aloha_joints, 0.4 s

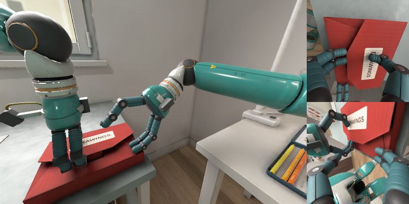R joints 70 34 -46 91 -75 73 -62, 406 71 812, -42 71 -56, 23 -52 -82, 81, tips 0 -49 146, 12 48 147, -12 48 147. L joints 99 68 -90 128 -104 72 114, 394 178 769, 4 3 -100, 87 49 4, 47, tips 0 32 131, 12 -31 131, -12 -32 131. Torso joints 403. Base. Head 0 20. Camera 190 0 971, 94 0 -34, 0 -100 0
[1.733, 1.191, -1.575, 2.226, -1.819, 1.259, 1.983, 0.37, 0.000, 0.032, 0.131, 0.012, -0.031, 0.131, -0.012, -0.032, 0.131, 1.229, 0.592, -0.805, 1.583, -1.311, 1.281, -1.089, 0.64, 0.000, -0.049, 0.146, 0.012, 0.048, 0.147, -0.012, 0.048, 0.147, 0.403, 0.000, 0.000, 0.000, 0.002, 0.348]

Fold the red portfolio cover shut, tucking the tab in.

[1.732, 1.189, -1.574, 2.226, -1.817, 1.259, 1.984, 0.36, 0.000, 0.033, 0.131, 0.012, -0.032, 0.131, -0.012, -0.029, 0.130, 1.217, 0.589, -0.809, 1.572, -1.312, 1.281, -1.104, 0.75, 0.000, -0.049, 0.146, 0.012, 0.064, 0.144, -0.012, 0.058, 0.145, 0.402, 0.000, 0.000, 0.000, 0.001, 0.348]
